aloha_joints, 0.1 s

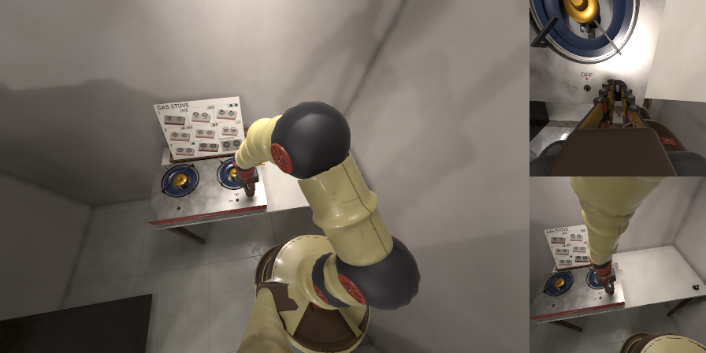R joints -37 7 41 103 -2 30 21, 404 276 140, 1 -2 -100, 30 -95 2, 12. Torso joints 243. Base. Camera 41 197 956, 48 1 -88, 3 -100 0
[-0.646, 0.118, 0.710, 1.793, -0.038, 0.519, 0.371, 0.09, 0.243, 0.000, 0.000, 0.000]

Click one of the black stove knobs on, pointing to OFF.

[-0.735, 0.168, 0.687, 1.726, -0.012, 0.550, 0.535, 0.00, 0.243, 0.000, 0.000, 0.000]
